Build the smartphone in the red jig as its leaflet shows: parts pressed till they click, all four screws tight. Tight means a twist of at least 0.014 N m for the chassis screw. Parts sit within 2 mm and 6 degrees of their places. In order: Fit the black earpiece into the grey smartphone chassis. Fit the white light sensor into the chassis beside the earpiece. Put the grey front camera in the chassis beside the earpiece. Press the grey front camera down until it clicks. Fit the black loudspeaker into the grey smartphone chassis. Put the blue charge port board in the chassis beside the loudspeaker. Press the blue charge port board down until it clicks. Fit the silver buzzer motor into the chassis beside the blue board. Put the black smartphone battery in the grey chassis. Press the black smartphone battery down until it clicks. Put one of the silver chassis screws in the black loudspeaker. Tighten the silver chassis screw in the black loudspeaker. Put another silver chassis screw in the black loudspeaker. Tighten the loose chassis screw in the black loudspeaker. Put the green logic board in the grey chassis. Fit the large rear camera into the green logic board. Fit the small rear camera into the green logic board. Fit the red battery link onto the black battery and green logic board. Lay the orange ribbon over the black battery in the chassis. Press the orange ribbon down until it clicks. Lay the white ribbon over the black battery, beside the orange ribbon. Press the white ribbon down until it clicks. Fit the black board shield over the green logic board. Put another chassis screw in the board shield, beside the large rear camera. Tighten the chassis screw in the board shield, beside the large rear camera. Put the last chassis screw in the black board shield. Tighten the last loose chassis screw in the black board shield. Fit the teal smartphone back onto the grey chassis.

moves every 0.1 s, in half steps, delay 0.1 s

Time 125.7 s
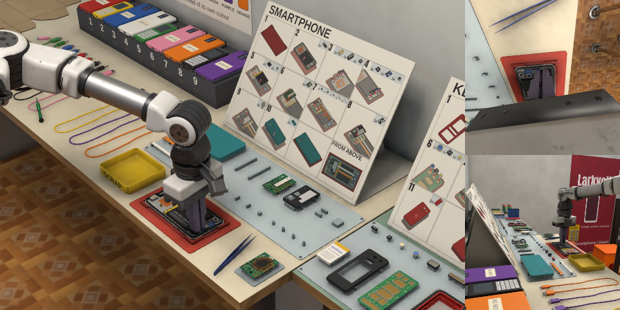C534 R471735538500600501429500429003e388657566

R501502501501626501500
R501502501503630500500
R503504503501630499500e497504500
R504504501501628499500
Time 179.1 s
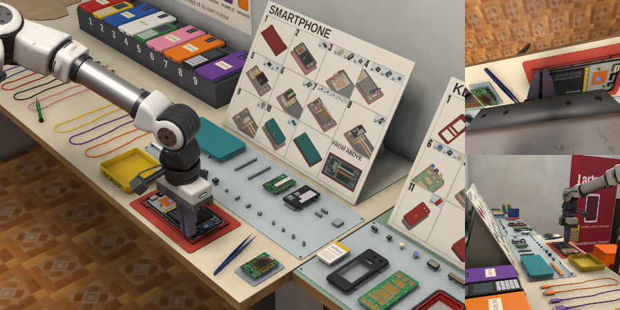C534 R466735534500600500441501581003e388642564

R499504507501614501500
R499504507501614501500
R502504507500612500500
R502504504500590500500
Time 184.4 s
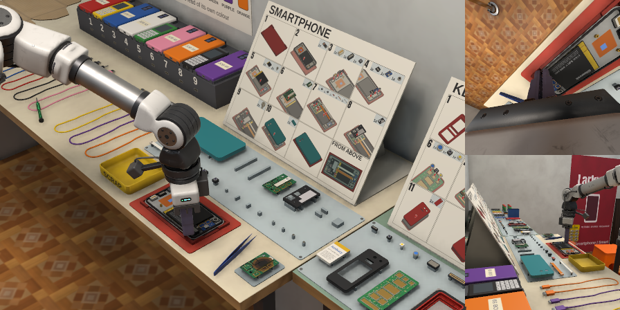C534 R466735535500600500503500600003e387644564

R500504506500590500500
R500504503499550501500
hold
hold
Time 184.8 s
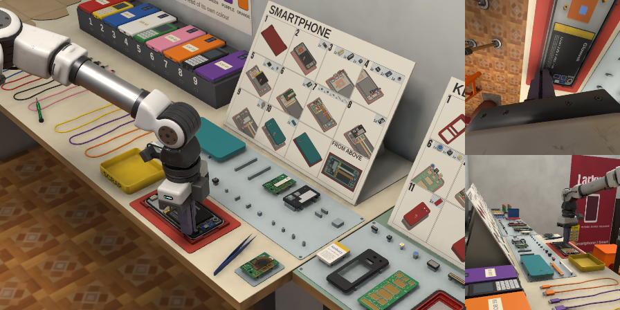C534 R466735536500600500542500591003e387645564

hold
R500504500500502500505
hold
hold
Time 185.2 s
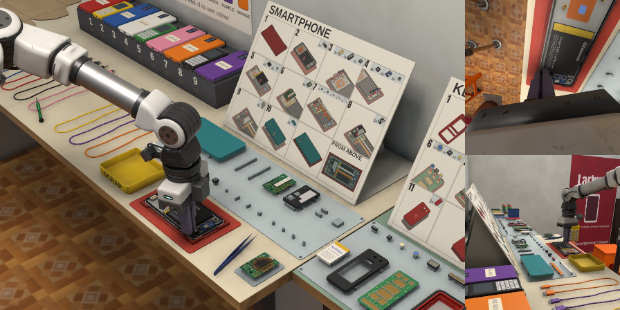C534 R466735536500600500543500590005e387645564

R499502499
R499502499500478500500
R498502496500438500500
R500500494500404500500
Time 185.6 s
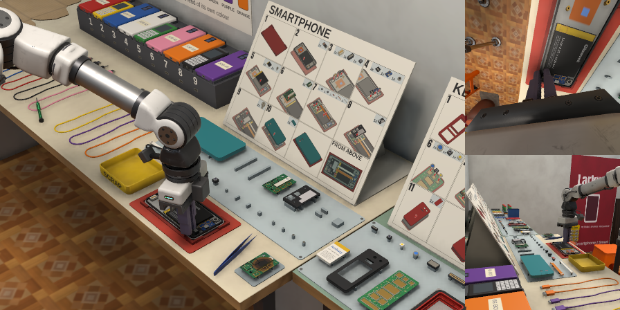C534 R466735536500600500534500594007e387645564

R500500494497390500500
R501498493497388500500
R501498496499390499500
R503498494500390500500
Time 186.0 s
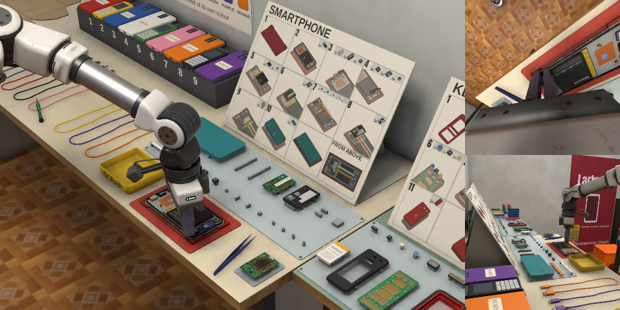C534 R466735535500600499461501592007e387643564

R504500496499390499500
R506500497499388499500
R506500497499388499500
R507502498499388499500
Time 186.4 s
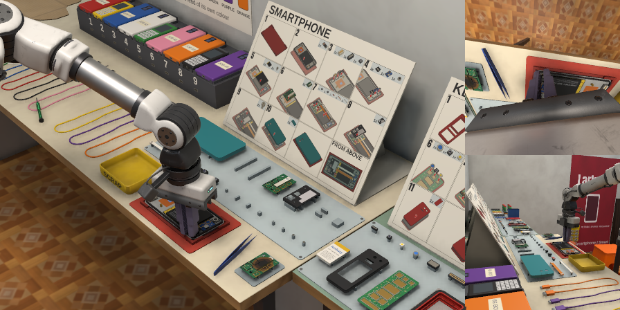C534 R467735534501600499408501539007e388641563

R506504500499390499500
R504504501500412500500
R503504500499452501500
hold
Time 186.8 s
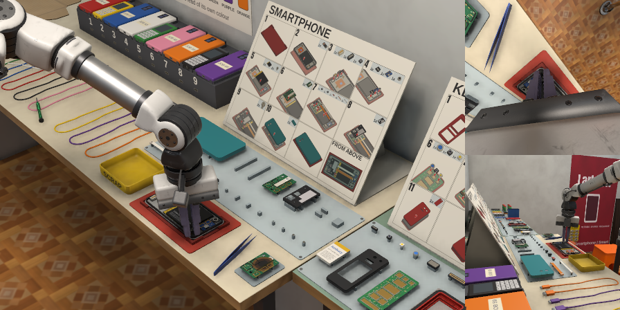C534 R468735534502600500404502474007e390639563

hold
R499504499500502500497
hold
hold
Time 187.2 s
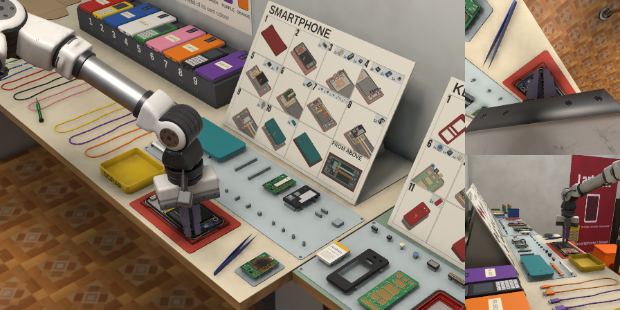C534 R468735534502600500404502471007e390639563

hold
hold
hold
R500504497499508499500
R497504497500544500507
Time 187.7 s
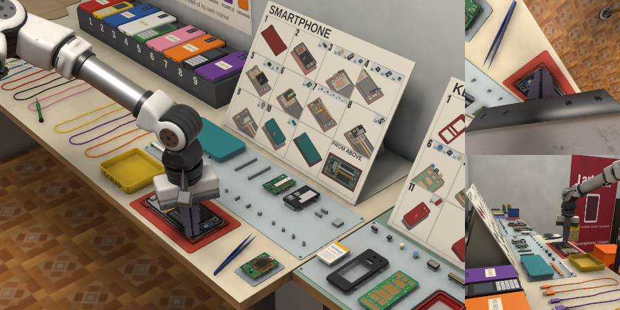C534 R468735534502600500404502471003e390639563

R496504499500584500500
R494504497500608503500
R493504499501612501500
R494504500501614501500
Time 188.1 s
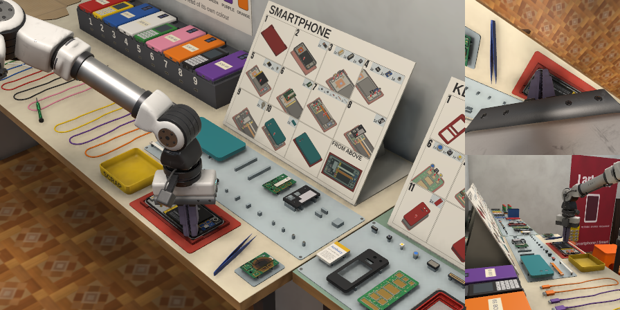C534 R467735534501600500403501526003e389640563

R494504503500614500500
R494504503499614501500
R496504504501614501500
R497504506501614501500
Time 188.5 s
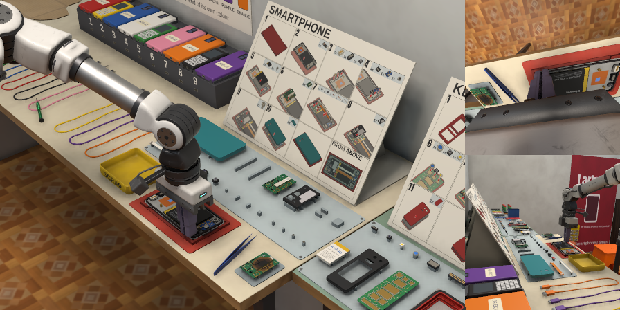C534 R466735534501600500440501580003e388642564

R499504504501614501500
R500504506500614503500
R502504504501608501500
R500504503500572500500
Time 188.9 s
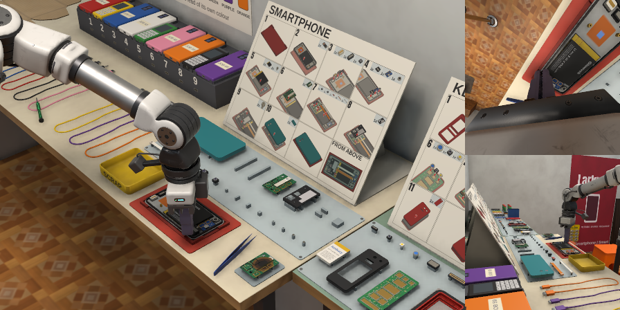C534 R466735536500600501513499599003e387643564

hold
hold
hold
R501504499499502501510
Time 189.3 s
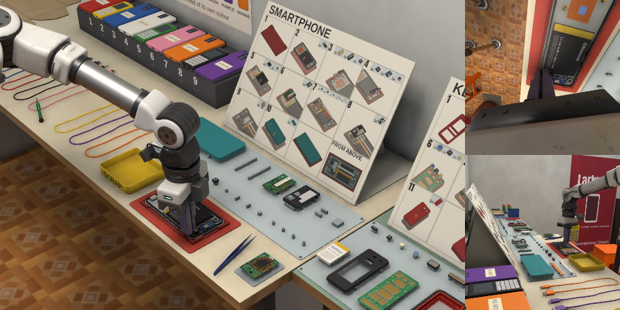C534 R466735536500600501542499591003e387644564

R501504499499502501505
hold
R499502499
R498502496500478500500
